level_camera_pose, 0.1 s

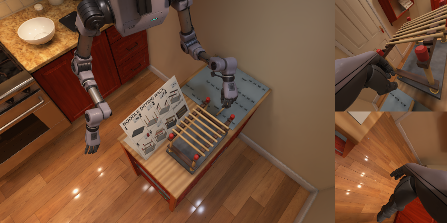R -445 1158 480, -60 79 13, 36 41 -84, 96, tips 15 -12 123, 26 105 124, 5 106 125, -16 106 122, -40 102 103. L 320 1018 652, -5 99 -15, -18 14 97, 17, tips 15 -31 124, 22 -63 126, 5 -63 126, -11 -40 66, -27 -38 59. Base. Camera 1204, 0 86 51, 100 0 0
R389789370440579513536541416096t500500500i500500500m500500500r500500500l500500500 L580754413495599485482514597017t500500500i500500500m500500500r500500500l500500500 B500500500

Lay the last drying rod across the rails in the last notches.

L584760418498599489467510594017m500501500l500500499
